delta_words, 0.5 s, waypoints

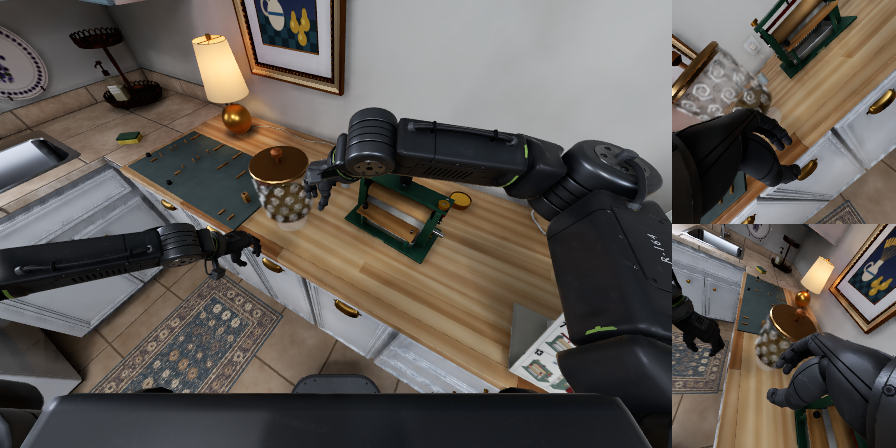R -42 343 333, -19 98 -10, -47 0 88, 28, tips 12 19 105, 20 60 106, 6 60 106, -9 34 56, -18 33 50. L -236 539 304, 0 100 0, -57 0 -82, 27, tips 12 -19 104, 20 -59 106, 5 -60 105, -9 -34 55, -18 -33 50. Base. Head 0 52. Camera 658, 0 79 61, 100 0 0

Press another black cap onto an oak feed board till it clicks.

R left 1 tipaway 0t500500500i500500500m500500500r500500500l501500499 L left 1 tipaway 0 close 1t500500500m500499499r500501500l501500500 B547579500
